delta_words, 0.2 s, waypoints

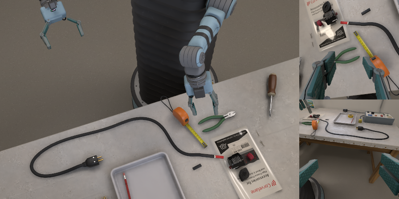R -340 1051 825, 39 46 -80, -89 -5 -46, 120. L 161 1073 545, 25 93 -29, -97 24 -5, 60. Camera 1196, -2 88 48, 100 2 0

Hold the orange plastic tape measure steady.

R right 0 L left 36 down 9 away 12 tipaway 3 ccw 17 tipleft 10
